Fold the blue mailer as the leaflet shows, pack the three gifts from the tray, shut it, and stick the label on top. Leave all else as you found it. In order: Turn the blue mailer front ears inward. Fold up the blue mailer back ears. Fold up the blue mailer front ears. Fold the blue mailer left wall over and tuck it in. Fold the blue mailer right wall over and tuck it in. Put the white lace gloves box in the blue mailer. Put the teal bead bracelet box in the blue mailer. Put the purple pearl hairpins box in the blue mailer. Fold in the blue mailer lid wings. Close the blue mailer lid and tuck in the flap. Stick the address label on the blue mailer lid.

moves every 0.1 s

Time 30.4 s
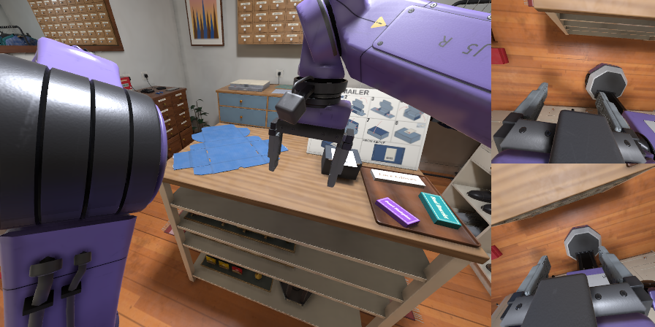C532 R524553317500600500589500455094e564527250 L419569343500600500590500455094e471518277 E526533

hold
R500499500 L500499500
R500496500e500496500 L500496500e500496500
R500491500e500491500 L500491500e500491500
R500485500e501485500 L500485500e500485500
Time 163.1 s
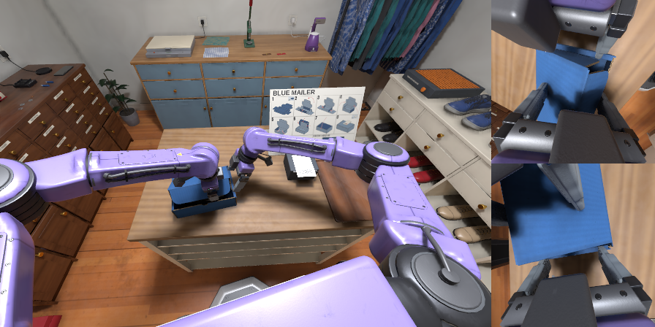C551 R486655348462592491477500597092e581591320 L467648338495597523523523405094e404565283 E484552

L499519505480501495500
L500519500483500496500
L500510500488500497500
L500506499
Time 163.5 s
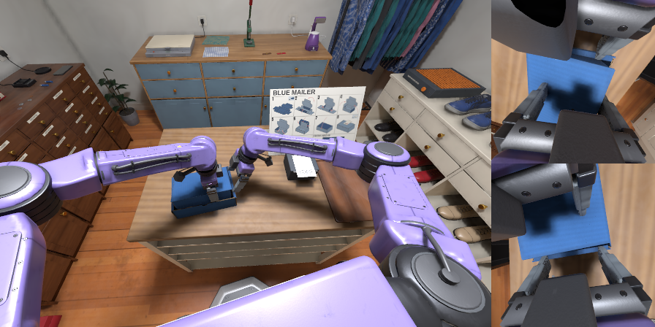C551 R486655347462592491477500597092e582591319 L467651337499600507523507403094e406569284 E484552

hold
L499506501497500500500
hold
hold
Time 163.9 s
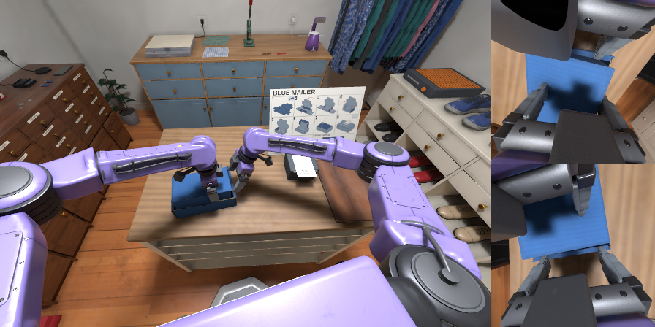C551 R485655347462592491477500597092e582591319 L467651336499600506523506403094e406569284 E484552

R502512500 L500500499499500500500e499502500
L501494495500500500500e495496497
L503484485497500500500e493490495
R502509500 L506476474494500499500e493484494
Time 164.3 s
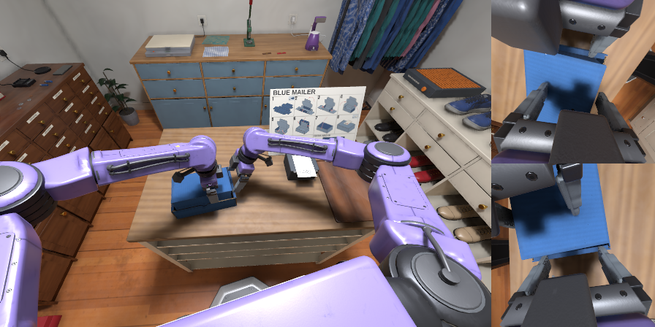C551 R486655347462592491477500597092e582591318 L468648333499600505523505403094e405567283 E484552

R502497500 L509476463494500499500e491482492
R503484500499501499497 L510482459e490482491
R508474499496506501500 L509497464
R514471498492512505491 L506510473
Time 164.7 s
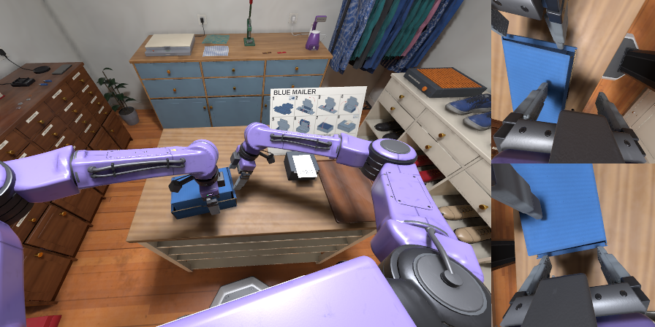C551 R487649346462592490481503598081e584589317 L471643319500600501523501403094e402561279 E484552

R521477496487519508500 L503522485499500500500
R527484497483526511491e538501479 L502528494
R531487498480530512500 L501527499
R533488498479531513491 L500523500
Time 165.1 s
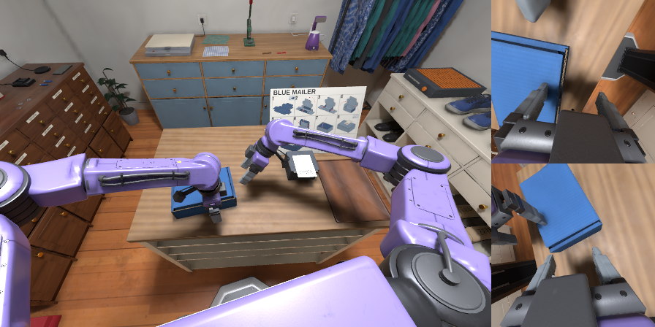C551 R497643345446583486511523597063e596587311 L472652316500600501523501403094e402565280 E484552

R533486498479531513500 L500516500e500512502
R533486497479532514492
R533486498479532513500 L498493500
R534487498479532513494 L496478502500500500486
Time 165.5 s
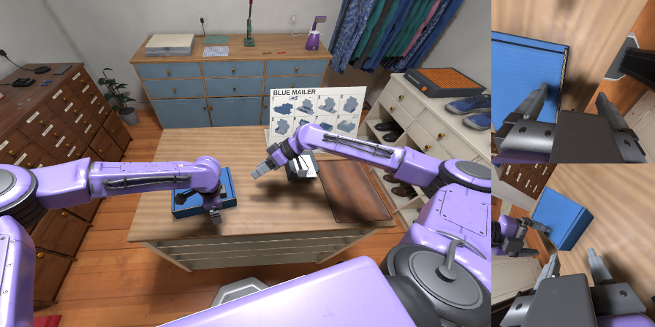C551 R509638344429570492540550577049e611585298 L472653316500600501523501403089e402568281 E484552

R534488499479531513500 L486474509
R534490499479531514495 L475480516500500500478
R534492500479531514500 L460489524e478502486
R535495501479531513500 L449494530500500500477e476508485
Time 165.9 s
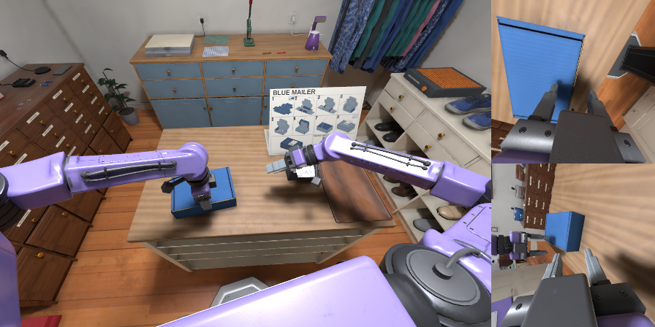C551 R521634344417556506553574541044e621581284 L462646323500600501523501403043e397564277 E484552

R536498502479531513500 L443497534
R537501501480532513500 L441497535500500500478
R538502501480532513500 L442496535
R539504501479532513500 L444496534500500501487e490506492
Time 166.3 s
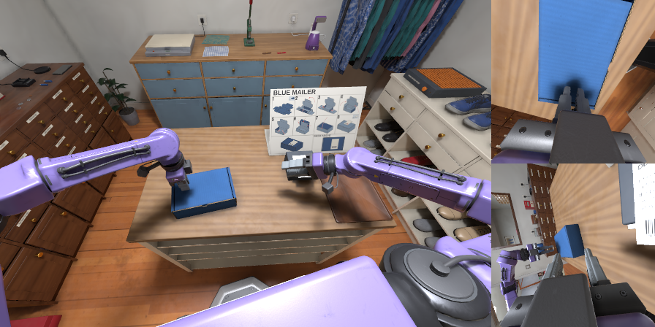C551 R535634345416547527548587499044e626576269 L441645335501600500523500403000e390566272 E484552

R539504501479531513500 L451496529e494507496
R538504501480531514500 L461498523e497508499
R539504502480531513500 L476499514
R539506501480531513500
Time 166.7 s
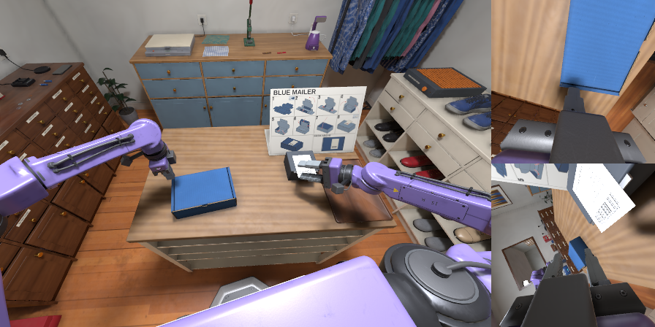C551 R549635345423543547526589461044e629572257 L428644342500600500523500403000e389569271 E484552

R536511500482527511500
R530518499486522509500
R519526499491514506500
R511530500495508503500 L500500501
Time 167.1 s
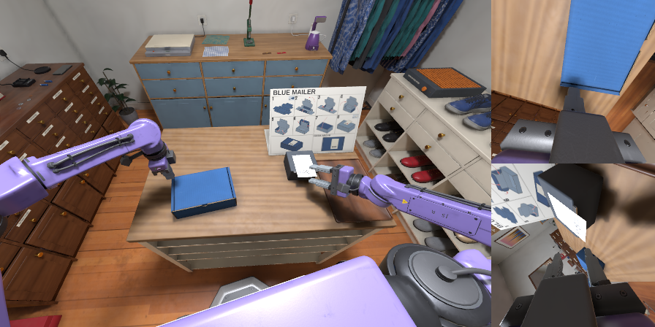C551 R559642345432544559504582443044e629572250 L428644343500600501523501403000e389569271 E484552

R504522500
R501511500
hold
hold
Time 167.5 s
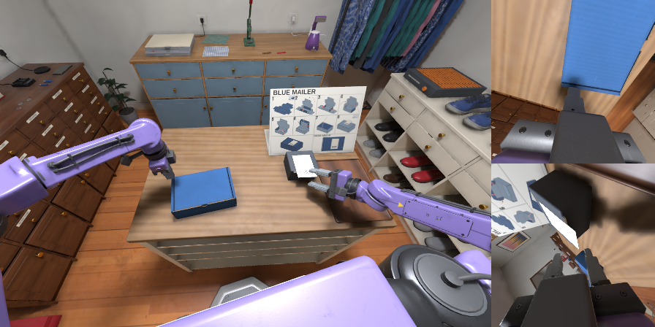C551 R559647345433544559503582442044e629575251 L428644343500600501523501403000e389569271 E484552

R500500499
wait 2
R500500499
R501499498e499496501 L500499498
hold
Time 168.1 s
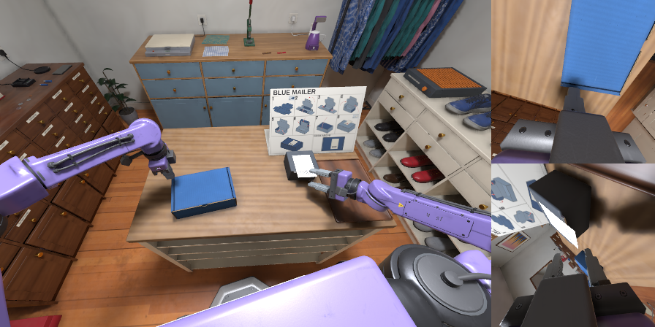C551 R560646345433544559503582442044e629575251 L428644343500600501523501403000e389569271 E484552

R501499499
hold
hold
hold
R496505508
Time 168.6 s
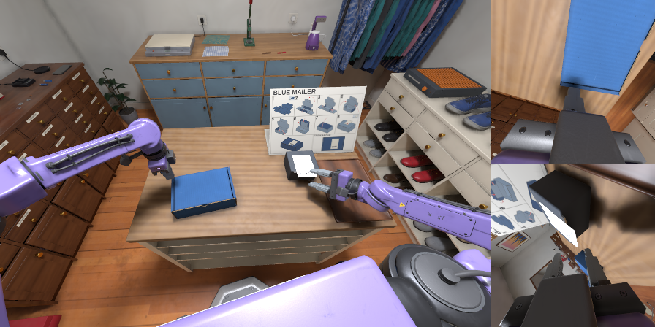C551 R560646344433544559503582442044e629574251 L428644342500600501523501403000e388568271 E484552

R493511515
R492514519
R494513518500500500500 L500501501
R497508511
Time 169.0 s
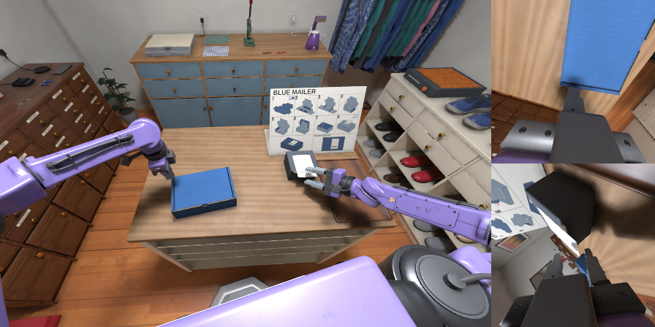C551 R558650350432544559503582442044e628578257 L428644342500600501523501403000e388568271 E484552

R498504504500500500460
R499500500500500500460
R499499499500500500460
R500498500500500500489
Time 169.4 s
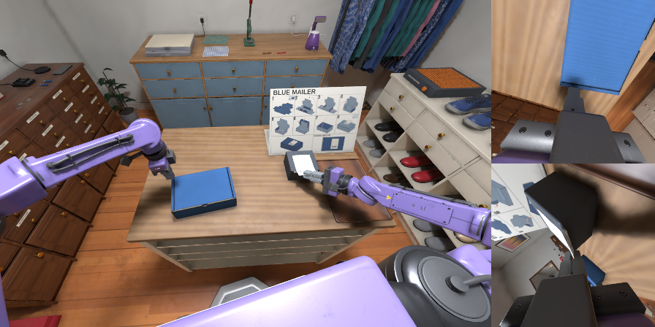C551 R557650352432543559503582444003e628579259 L428644343500600501523501403000e389568271 E484552

hold
hold
hold
R500503498
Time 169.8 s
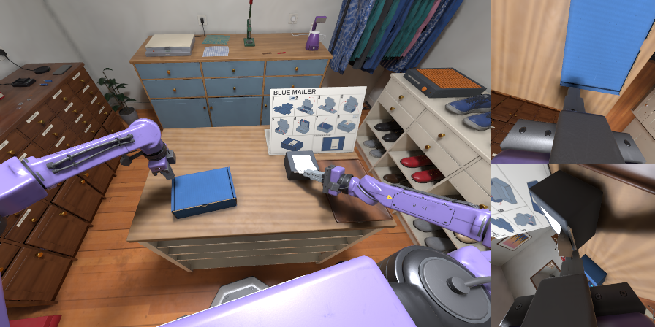C551 R557649352432542560503583445001e629579259 L428644343500600501523501403000e389569271 E484552

R500499499
R500492500
R500484502
R500474505
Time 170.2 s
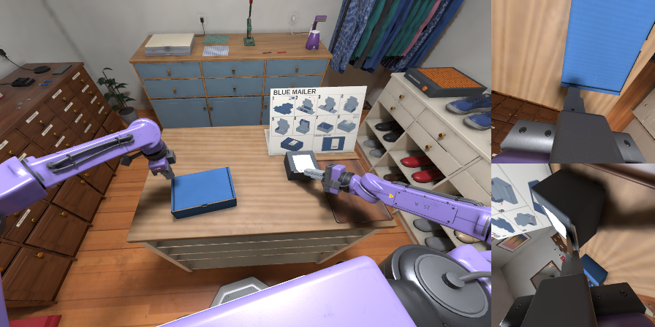C551 R557647352432544559503582443000e628576258 L428644342500600500523500403000e388568271 E484552

R500468507
R499462507
R499462506
R499473503
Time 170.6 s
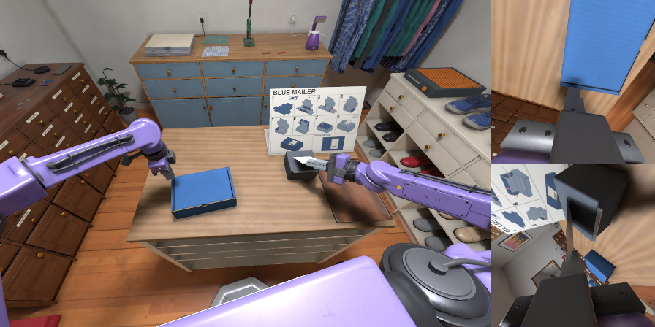C551 R557634355432544559503582442000e628569257 L428644342500600501523501403000e388568271 E484552

hold
hold
hold
hold
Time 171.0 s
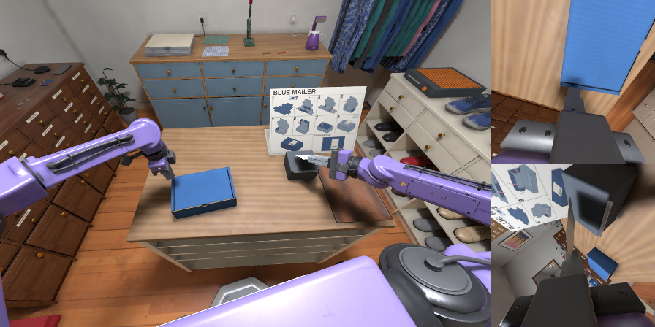C551 R557631355432544559503582442000e628568257 L428644342500600501523501403000e388568271 E484552

R484498497500499500500
R466496493500498500500
R448494489500497500500
R442494487500497500500
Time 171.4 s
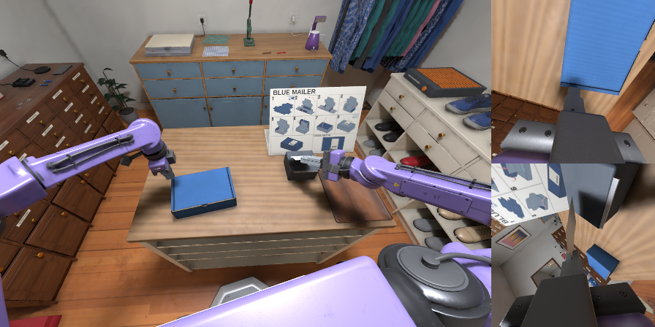C551 R547630353431544558504582442000e628567260 L428644342500600501523501403000e388568271 E484552

R442494487500497500500
R445495488500497500500
R448496490500497500500e492505534
R451497492e494521529
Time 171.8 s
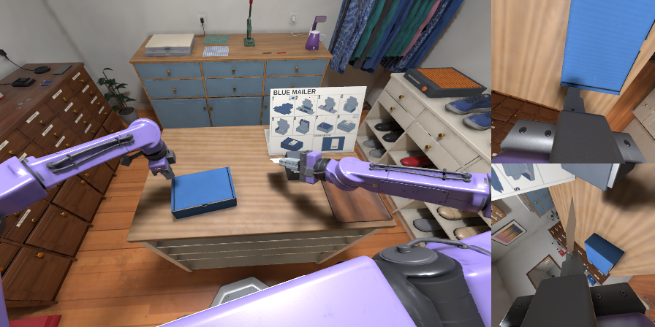C551 R527628349429544555506582443000e625566272 L428644342500600501523501403000e389568271 E484552

R454498494501498501500
R454499494500498500500
R446499492500497500500e485578519
R437499486500496500500e475573527
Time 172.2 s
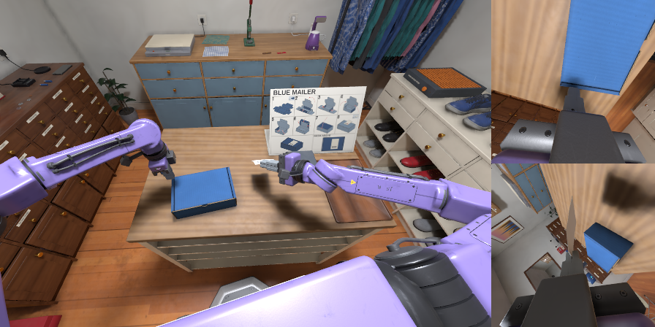C551 R510628347428544554507581442000e622587279 L428644342500600501523501403000e388569271 E484552

R432500481501495500500e465559535
R432501479501495500500e459548537
R434503481500496500500e453545535
R435504484500496500500e447544531
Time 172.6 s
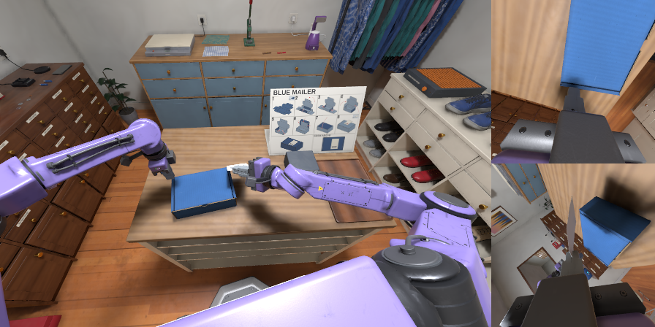C551 R486629340425544550510582443000e609606292 L428644342500600501523501403000e389568271 E484552

R437505486500497500500e444540526
R442505487500497500500e446532521
R451504489500498500500e453523515
R464503492500498500500e466515510
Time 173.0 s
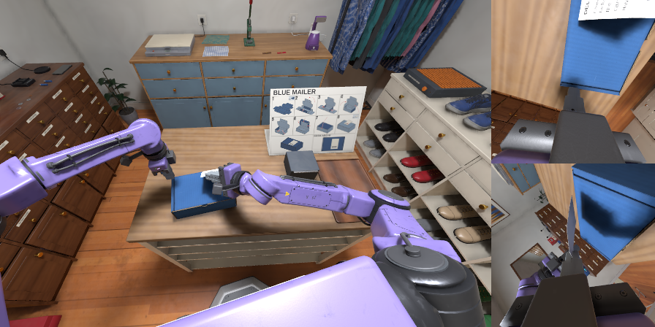C551 R465630335423544547513582444000e589619300 L428644342500600501523501403000e389568271 E484552

R481502496
hold
hold
R501500500
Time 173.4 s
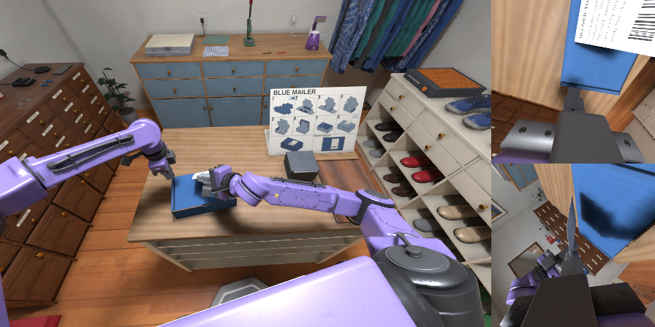C551 R460631334423544546513582444000e584621301 L428644342500600501523501403000e388569271 E484552

hold
R500503500 L503500501
R501508500 L511500503
R501513500 L522501505
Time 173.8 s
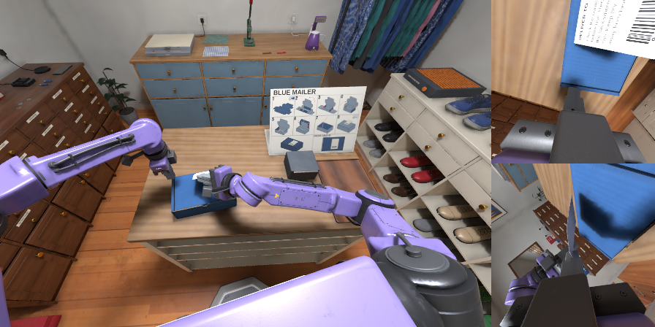C551 R460632334423544546513582444000e585621301 L430644343500600501523501403000e390568272 E484552

R502516500 L531501507
R502516498 L537502509
R502515494 L540502510e525503518
R502516490 L541502510e526504517
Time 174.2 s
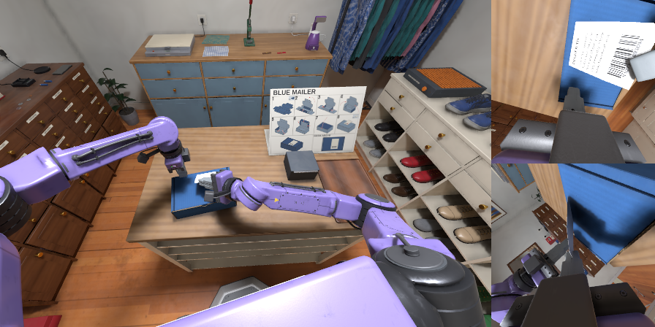C551 R460637333423544546513582444000e585623299 L441644346500600500523500403000e397568278 E484552

R503520487 L540502509e527506517
R503522487 L537502509
R503523489 L531505507
R502520492 L524508505
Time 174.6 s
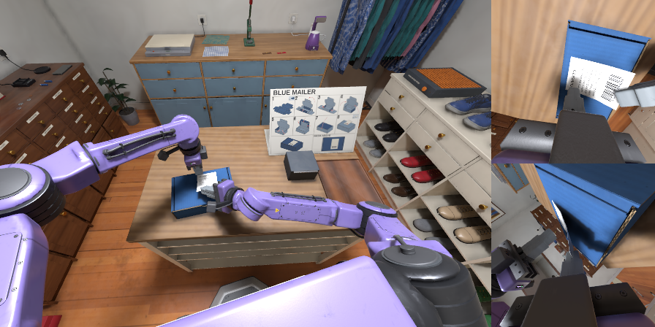C551 R461645329423544546513582444000e587626294 L455646349500600500523500403000e407570283 E484552

R501517495e501508490 L514513503
R500511497e500506492 L507517501
L503519500
L501517499
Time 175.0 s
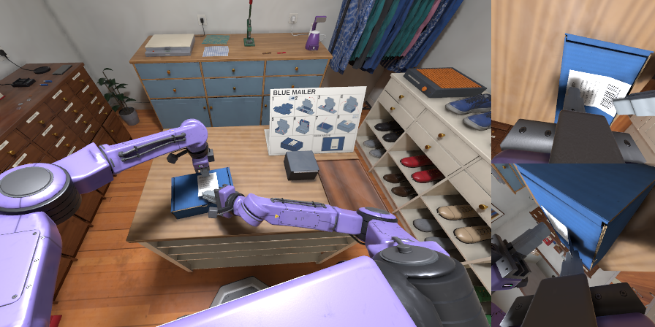C551 R462650328423544546513582444000e587628291 L459651350500600500523500403000e410573285 E484552

L500514499
R500500499 L500509499
L500505500
hold
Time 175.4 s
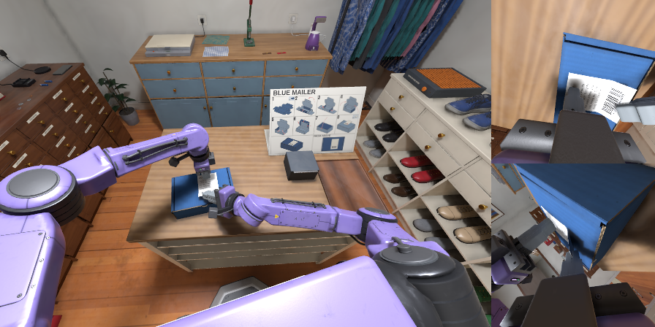C551 R462650328423544546513582444000e587628292 L459654350500600501523501403000e411574286 E484552

L500504500
hold
hold
R500499500500500500510
hold
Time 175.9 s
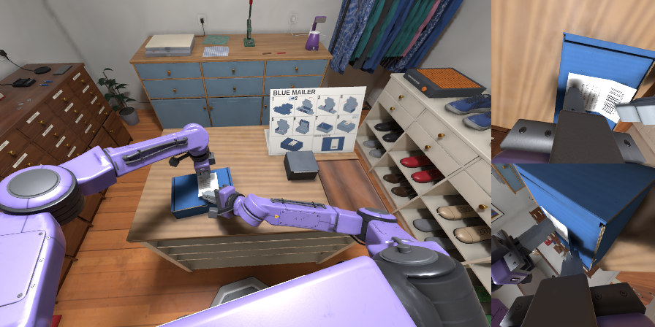C551 R462650328423544546513582444001e587628292 L459654350500600501523501403000e411574286 E484552

hold
hold
R501498496
R502498490
